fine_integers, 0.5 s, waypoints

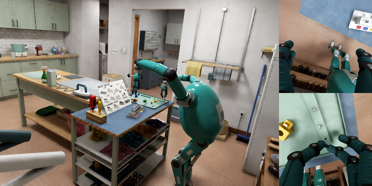R 513 -365 883, 0 0 -100, -31 -95 0, 14, tips 0 -9 145, 12 35 146, -12 10 146. L 398 426 1156, 0 0 -100, 35 -94 1, 126, tips 0 75 145, 12 -74 147, -12 -74 147. Base. Camera -419 1682 1597, 51 -81 -29, -83 -55 7
51331,-36541,88297,-31007,4926,-8,1400,0,-895,14488,1151,3452,14635,-1152,977,14612,39757,42556,115628,30873,5524,30,12610,0,7514,14544,1151,-7408,14653,-1152,-7408,14653,0,0,0

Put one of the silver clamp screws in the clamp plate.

52193,-32387,91297,-31351,2148,-97,0,0,-704,14457,1152,3416,14630,-1151,526,14416,39760,42615,115582,30857,5439,38,12610,0,7514,14545,1151,-7409,14653,-1151,-7409,14653,8,-33,3
